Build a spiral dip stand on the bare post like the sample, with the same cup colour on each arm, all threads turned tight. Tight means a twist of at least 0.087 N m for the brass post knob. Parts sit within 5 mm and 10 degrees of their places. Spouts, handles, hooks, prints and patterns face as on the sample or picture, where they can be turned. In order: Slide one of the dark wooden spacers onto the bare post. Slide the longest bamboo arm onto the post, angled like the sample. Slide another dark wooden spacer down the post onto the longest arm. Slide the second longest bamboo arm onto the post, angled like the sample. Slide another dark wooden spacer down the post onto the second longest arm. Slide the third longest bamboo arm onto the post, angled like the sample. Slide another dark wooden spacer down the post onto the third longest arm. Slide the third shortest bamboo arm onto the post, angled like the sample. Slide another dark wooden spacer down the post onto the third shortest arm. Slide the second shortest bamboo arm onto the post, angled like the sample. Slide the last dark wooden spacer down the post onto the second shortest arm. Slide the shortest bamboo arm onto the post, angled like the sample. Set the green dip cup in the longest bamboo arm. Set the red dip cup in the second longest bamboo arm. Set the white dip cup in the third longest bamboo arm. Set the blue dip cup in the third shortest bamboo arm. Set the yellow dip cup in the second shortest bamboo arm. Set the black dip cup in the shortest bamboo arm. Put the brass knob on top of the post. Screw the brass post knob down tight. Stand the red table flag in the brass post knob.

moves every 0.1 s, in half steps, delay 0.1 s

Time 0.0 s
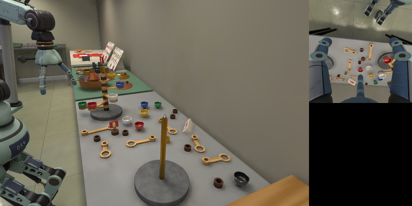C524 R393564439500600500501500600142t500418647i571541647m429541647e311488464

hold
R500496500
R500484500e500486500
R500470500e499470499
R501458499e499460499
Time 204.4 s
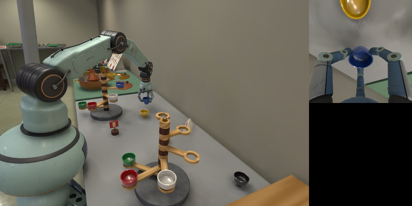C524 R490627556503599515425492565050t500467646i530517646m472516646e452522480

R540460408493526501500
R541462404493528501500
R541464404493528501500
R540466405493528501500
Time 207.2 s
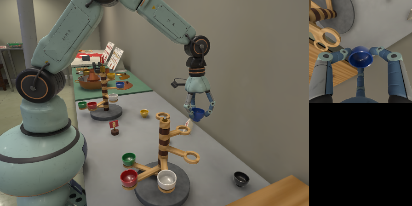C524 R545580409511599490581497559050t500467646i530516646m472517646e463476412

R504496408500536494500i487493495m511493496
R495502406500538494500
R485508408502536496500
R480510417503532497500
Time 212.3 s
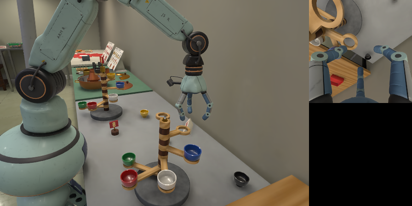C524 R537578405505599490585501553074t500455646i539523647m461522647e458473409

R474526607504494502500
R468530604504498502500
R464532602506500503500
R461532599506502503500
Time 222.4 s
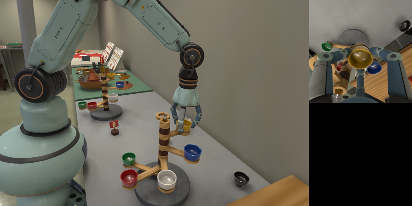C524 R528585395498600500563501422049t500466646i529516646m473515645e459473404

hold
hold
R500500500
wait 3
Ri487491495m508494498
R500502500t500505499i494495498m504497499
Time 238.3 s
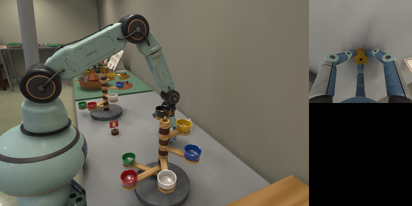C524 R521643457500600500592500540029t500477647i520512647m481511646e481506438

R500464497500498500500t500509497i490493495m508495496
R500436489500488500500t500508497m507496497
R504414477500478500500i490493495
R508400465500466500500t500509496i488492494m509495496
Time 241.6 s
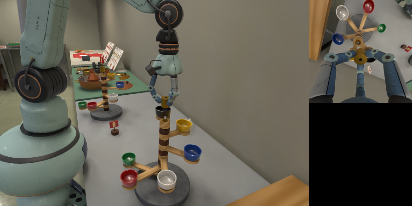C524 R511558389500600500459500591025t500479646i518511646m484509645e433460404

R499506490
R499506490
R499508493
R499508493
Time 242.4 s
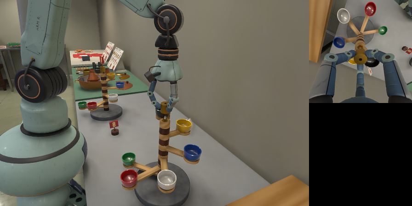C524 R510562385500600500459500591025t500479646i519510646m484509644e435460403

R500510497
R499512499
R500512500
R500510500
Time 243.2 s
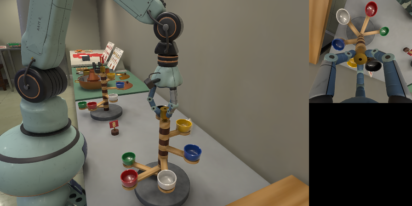C524 R510566384500600500459500591025t500478646i519510646m484508644e437461403

hold
hold
hold
hold
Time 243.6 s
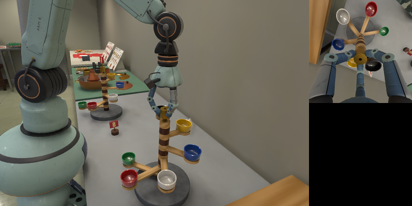C524 R510565384500600500459500591025t500478646i519510646m484508644e436461403

R500500500500502500500
R500500500500522500500
R500500500500548500500
R500500500500576500500
R500502500500596500500
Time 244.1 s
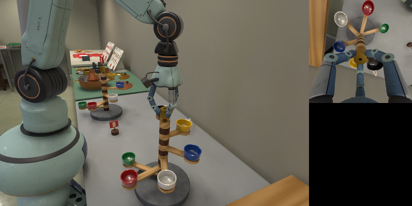C524 R510565384500600500476500597025t500478646i519510646m484508644e436461403

R500502500501604501500
R500500500501606501500
R501500499500606500500
R501502501500608500500
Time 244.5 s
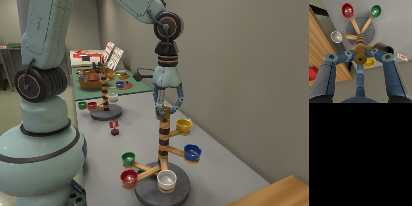C524 R510565384500600500548500588025t500478646i519510646m484508644e437461403

R500502500500606500500
R500500500500608500500
R500498500500608500500
R500500500501606499500
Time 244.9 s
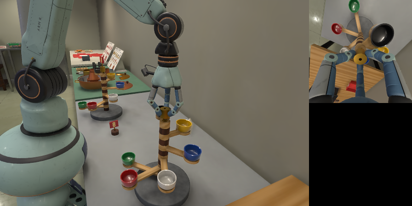C524 R510566384500600499596500526025t500478646i519510646m484508644e437461403

R500502500501606499500
R499502501501608501500
R500500503501608501500
R501500501500606500500
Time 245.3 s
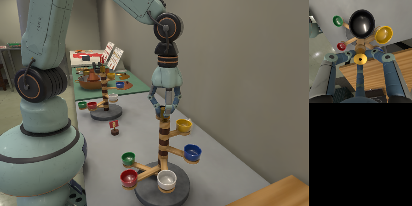C524 R510566384500600500586500450025t500478646i519510646m484508644e437461403

R501500501500608500500
R501500501501608499500
R501500501501606499500
R501502501500606500500
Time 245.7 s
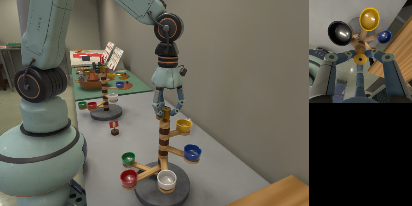C524 R510566384500600500524500403025t500478646i518510646m483508644e437461403

R501500501500608500500
R503500500500608500500
R503500500500608500500
R503500500500608500500t500512495i488489493
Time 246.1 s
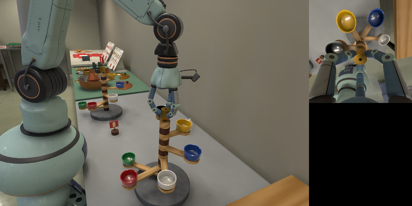C524 R510566384500600500448500415025t500478646i518510646m483508645e437461403

R503502500500608500500
R503502500499594499500
R504502499499578499500
R503502497500554500500i489488493m512493494
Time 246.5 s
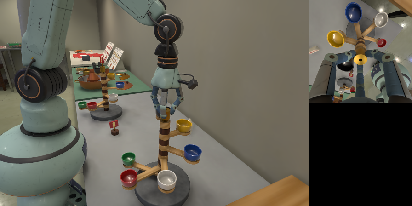C524 R510567385500600500403500475025t500479646i518511646m483508645e437461403

R503502497500534500500
R503502497500518500500
hold
hold
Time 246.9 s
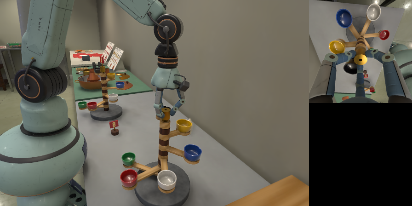C524 R510567385500600500400500504025t500479646i518511646m483509645e437461403

R501500499500500500500
hold
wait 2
R500500500500500500500
hold
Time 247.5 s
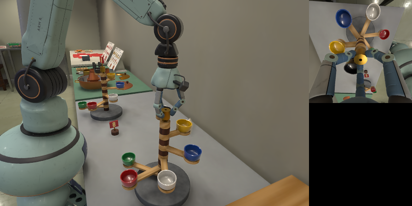C524 R510567385500600500400500506025t500479646i518511646m483508645e437461403

hold
hold
R503500497t500509496i489490494m510494495
R502502496500498500500t500504499i496496498m504498498
Rt500499500i501500500m499500500
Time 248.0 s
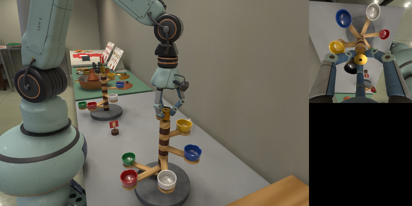C524 R510567385500600500400500506025t500479646i518511646m483509645e437461403

R503502497500494500500t500497500i503501500m498501500
R503502497500470500500t500496500i504501500m497502500
R500502497500444500500
R499502499500418500500
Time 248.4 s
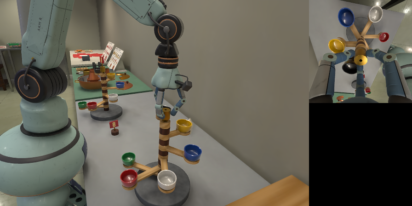C524 R510567384500600500401500490032t500475646i521512646m479510645e437461403

R500500500500398500500
R500500500500392500500
R500500500500390500500
R500500500501388499500t500499500i501501500m499501500
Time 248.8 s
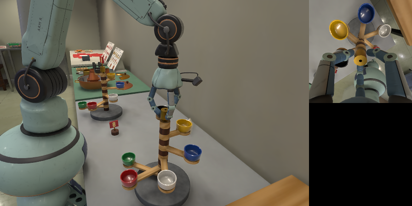C524 R510567384500600500433500425034t500474646i523512646m479511645e437461403

R500500500501388499500m498502500
R500500500500388500500m498502501
R500500500499388499500t500499501i501501501m498502501
R500500500499390499500
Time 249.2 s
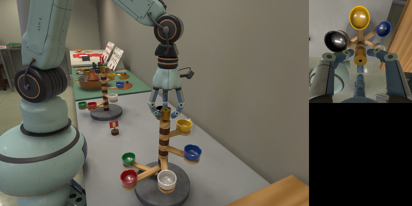C524 R510567384500600500511500401037t500473646i523513646m477513646e437461403

R500500500500390500500t500499500
R500500500500388500500
R500500500500390500500
R500500500500390500500
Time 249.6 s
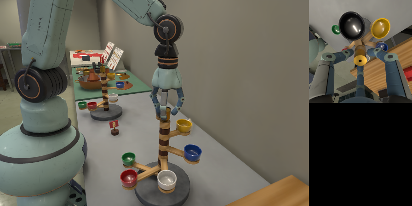C524 R510567384500600500580500441039t500472646i524514647m476513646e437461403

R500500500500390500500m499501500
R500500500499388499500
R500500500499388499500
R500500500500390500500
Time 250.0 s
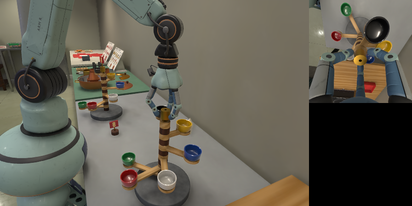C524 R510567384501600500598499519040t500472646i524514647m476514646e437461403

R500500500500390500500
R500500500499388499500
R500500500499390499500
R500500500500390500500
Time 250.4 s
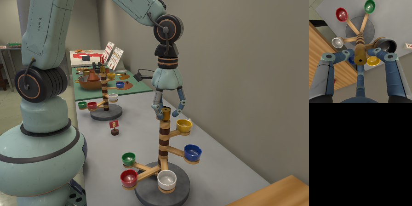C524 R510567384501600500552499585040t500472646i524514647m475514646e437461403

R500500500500390500500
R500500500499390499500
R500500500499390499500
R500500500499390499500
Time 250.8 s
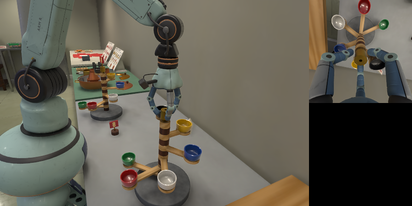C524 R510567384500600500473500596040t500472646i524514647m475514646e437461403

R500500500500392500500
R500500500500408500500
R500500500499428499500
R500500500499458499500
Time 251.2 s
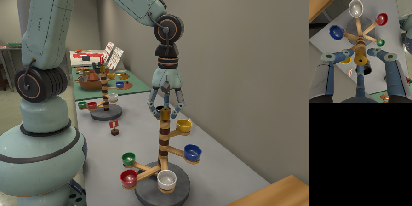C524 R510567384500600500416500554040t500472646i524514647m475514646e437461402

hold
hold
hold
Rt500504500i495497500m504498500
hold
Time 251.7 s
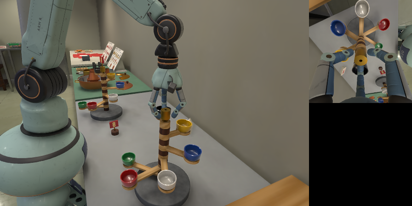C524 R510567384500600500410500543040t500472646i524514647m476514646e437461403

R500500500500502500500t500504500i495497500m504498500
R500500500500506500500t500504500i495497500m504498500
R500500500500528500500t500504500i499500499m504498500
R500500500501556501500t500504500i500500499m504498500
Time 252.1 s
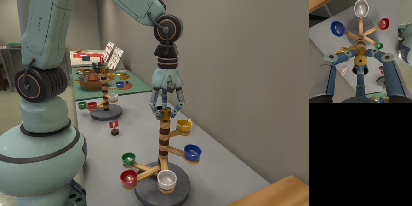C524 R510567384500600500411500545030t500477646i520511647m480512646e437461403

R500500500501582501500t500504498i492496496m505497497
R500502500500602500500t500508496i486492494m510494495
R500500500500610500500t500512494i481490491m515490491
R500500500501612501500
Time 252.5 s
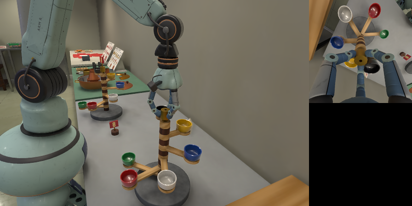C524 R510567384500600500458500591026t500479646i519510646m482511646e437461403

R500500500501614501500i483491492m515492492
R500500500500612500500i484491492
R500500500500612500500
R500500500500612500500
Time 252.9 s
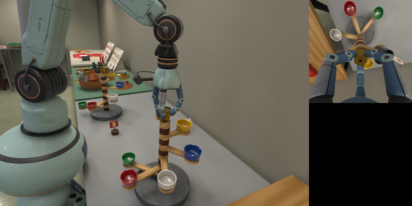C524 R510567384500600500539500592025t500479646i518510646m482510646e437461403

R500500500501612501500
R500500500501614501500
R500500500500614500500
R500500500500612500500
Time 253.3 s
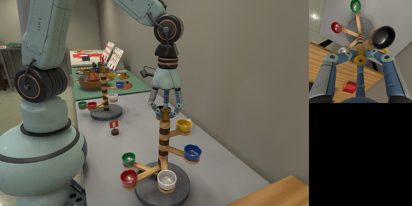C524 R510567384500600500595500532025t500479646i518510646m482510646e437461403

R500500500500612500500
R501500499500612500500
R500500500500614500500
R500500500501614501500
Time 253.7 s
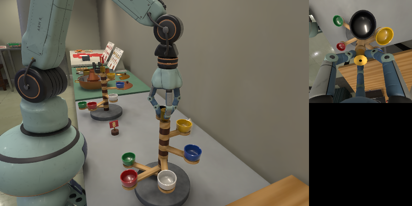C524 R510567384500600500587500451025t500479646i518510646m482510646e437461403

R500500500501612501500
R500500500500612500500
R500500500500612500500
R500500500501612501500
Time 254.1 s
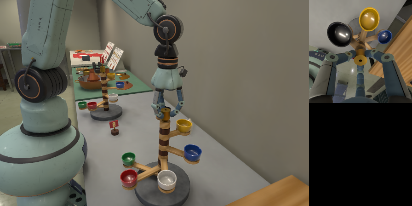C524 R510567384500600500522500402025t500479646i518510646m482510646e437461403

R500500500501614501500
R500500500500612500500
R500498500500612500500
R500498500501612501500
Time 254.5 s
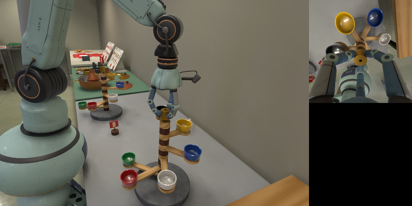C524 R510567384501600500442500419025t500479646i518510646m482510646e437461403

R500500500501612501500
R500500500501608501500i485492493
R500498500500588500500
R500498500500562500500
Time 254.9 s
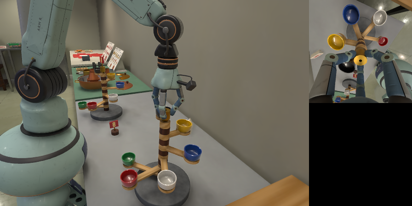C524 R510567384500600500401500485025t500479646i518510646m482510646e437461403

R500498500500534500500
Rt500509496i487493495m513494494
Rt500507497i490495496m511496495
hold
